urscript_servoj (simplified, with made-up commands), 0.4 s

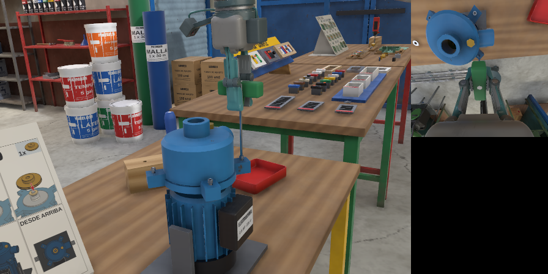R joints -9 103 146 146 0 -105 -168, 767 113 307, -3 -1 -100, -5 -100 1, 20. Torso joints 613. Base. Camera 490 680 451, 50 -81 -31, -86 -51 -5
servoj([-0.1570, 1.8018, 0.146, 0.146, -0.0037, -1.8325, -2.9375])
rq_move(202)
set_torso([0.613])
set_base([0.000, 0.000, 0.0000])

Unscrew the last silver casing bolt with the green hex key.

servoj([-0.1491, 1.8090, 0.146, 0.146, 0.0178, -1.8332, -2.1807])
rq_move(226)
